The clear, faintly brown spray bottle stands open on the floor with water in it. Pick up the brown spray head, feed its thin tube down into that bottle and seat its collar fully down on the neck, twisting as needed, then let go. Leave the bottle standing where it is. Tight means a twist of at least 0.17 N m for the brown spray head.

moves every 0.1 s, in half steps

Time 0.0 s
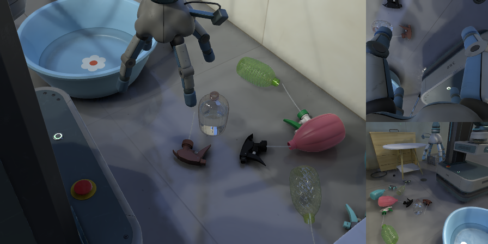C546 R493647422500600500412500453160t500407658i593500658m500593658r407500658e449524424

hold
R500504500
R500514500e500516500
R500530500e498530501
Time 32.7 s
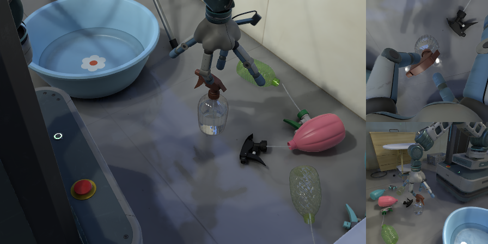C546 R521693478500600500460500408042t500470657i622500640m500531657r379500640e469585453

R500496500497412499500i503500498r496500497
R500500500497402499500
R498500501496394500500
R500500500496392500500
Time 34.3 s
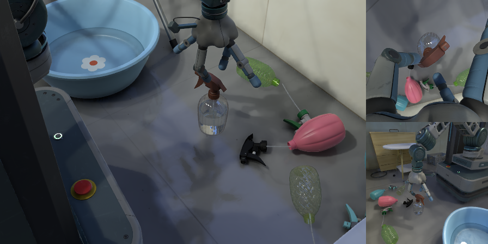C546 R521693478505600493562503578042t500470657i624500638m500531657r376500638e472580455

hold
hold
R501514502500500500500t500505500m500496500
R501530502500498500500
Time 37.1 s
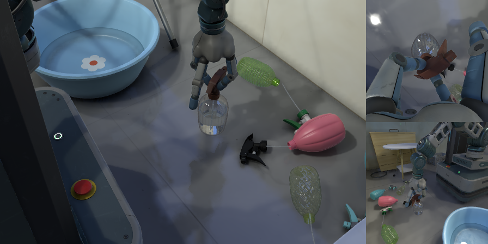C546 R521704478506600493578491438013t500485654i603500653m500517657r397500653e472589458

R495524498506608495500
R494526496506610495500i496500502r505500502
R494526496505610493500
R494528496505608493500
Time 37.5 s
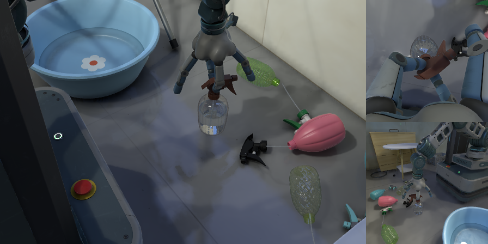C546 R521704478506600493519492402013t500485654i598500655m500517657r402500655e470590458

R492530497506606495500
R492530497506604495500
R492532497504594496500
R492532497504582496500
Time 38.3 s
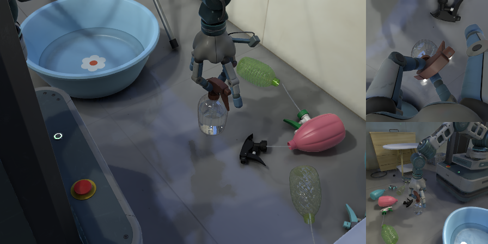C546 R521704478505600493416501446013t500484654i598500656m500516656r403500656e468593458

R494532501499520498500e460564504
R496532502499520498500
R497532499499520498500
R496532497499520498500
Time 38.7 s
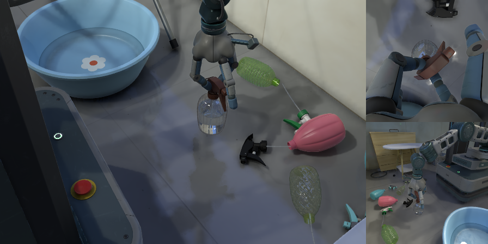C546 R521704478505600493409502458013t500484654i598500656m500516655r403500656e459605458

R495532494501520497500
R495532494501520497500e460648491
R496532493499522498500e479620499
R496532493497518499500e490572503
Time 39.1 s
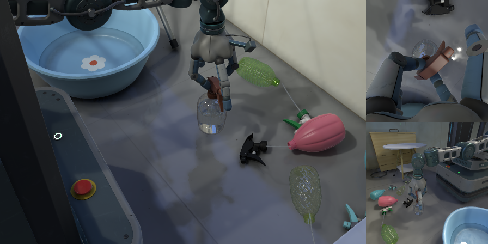C546 R521704478506600494404504471013t500483654i598500656m500516655r403500656e451630457

hold
R498530492498504501500
R496530493
hold
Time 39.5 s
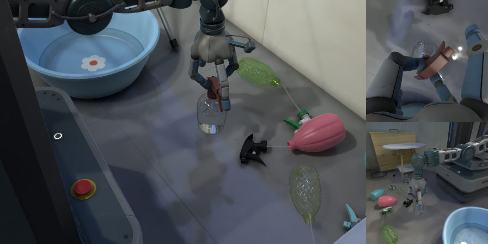C546 R521704479506600494404504472013t500483654i598500656m500516655r403500656e451633457

hold
hold
hold
R498516496498498501500t500515492m500475485
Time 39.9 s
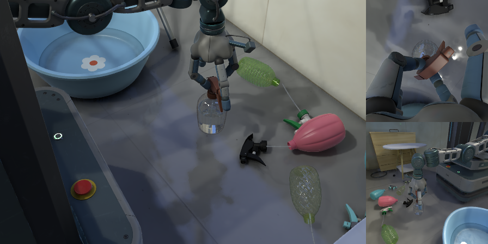C546 R521704479506600494404504472014t500483655i598500656m500516655r403500656e451633457

R500502500496494502500t500503499m500496498e502480504
R501500502t500498500m500502500e502472504
R500500500t500497500m500504500e501478502
R500494500t500492500i505500498m500509500r495500498
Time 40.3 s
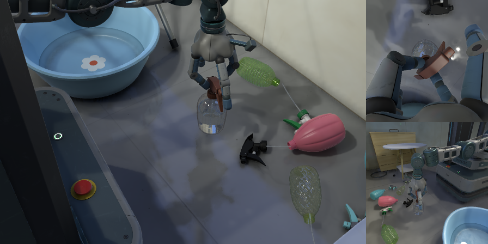C546 R521704479505600493405503469020t500480655i598500656m500520656r403500656e451629457

R500486500t500475501i514500492m500524500r486500493
R500472500t500471502i515500491m500529501r485500491
R500458500t500479501i514500491m500522501r485500491
R496444497t500491501i513500491m500512501r487500490
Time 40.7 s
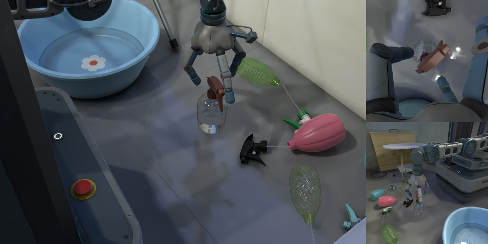C546 R521698479505600493405503470073t500453657i612500648m500545657r388500648e451625458

R493436495i510500492r488500491
R486432489500500500500i508500493
R480434487
R479444486r498500498
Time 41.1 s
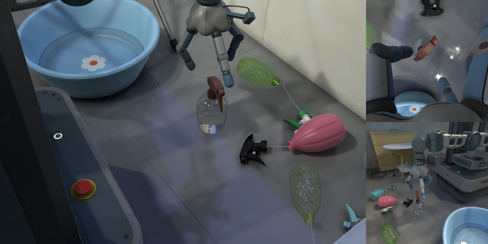C546 R517682476506600493405504469079t500451657i623500639m500549657r377500639e447616457

R482456487
R489476492i501500499r499500499
hold
hold
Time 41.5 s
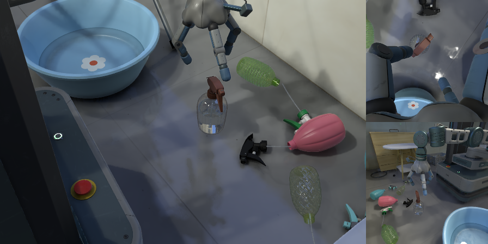C546 R515677475506600493405503469079t500451657i624500638m500549657r376500639e445612456

hold
hold
hold
hold
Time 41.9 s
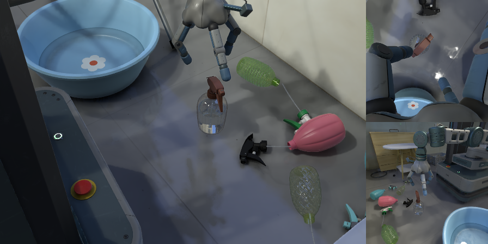C546 R515678475505600493405503469079t500451657i624500638m500549657r376500638e445611457

hold
hold
hold
hold
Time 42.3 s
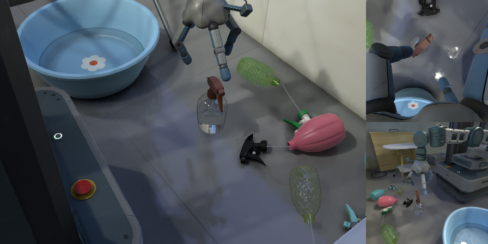C546 R515678475505600493405503470079t500451657i624500638m500549657r376500638e445611457

hold
hold
hold
hold
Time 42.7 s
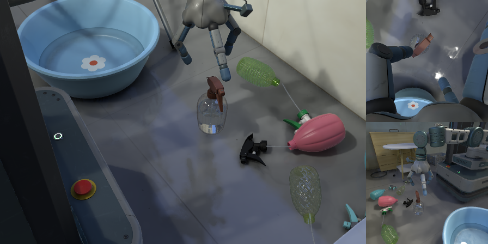C546 R515678475505600493405503470079t500451657i624500638m500549657r376500638e445611457

done
